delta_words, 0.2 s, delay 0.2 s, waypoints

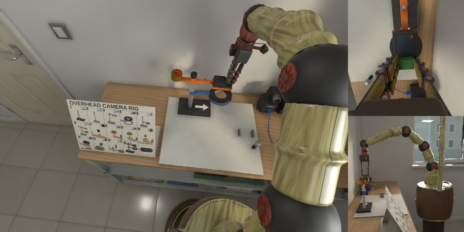R 270 604 583, -3 100 1, 10 0 99, 35. Camera 1730, 0 86 51, 100 0 0

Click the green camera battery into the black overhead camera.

R left 1 up 7 away 1 tipright 2 close 12
